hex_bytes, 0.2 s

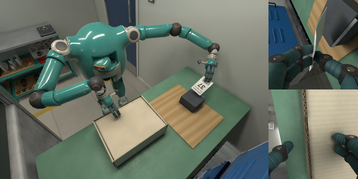R -142 693 438, 27 96 -6, 53 -20 -83, 69, tips 0 -43 145, 12 42 147, -12 44 146. L 465 621 617, -30 50 -81, 17 87 47, 0, tips 0 7 144, 12 -6 146, -12 -5 146. Base. Camera 808, -2 75 66, 100 3 0

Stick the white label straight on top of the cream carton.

8088057D57F57FE7FEA418008557FE8007AE8008007DA7FA80E73191E8937AB6A7FFF800800800800800800800800800800800800
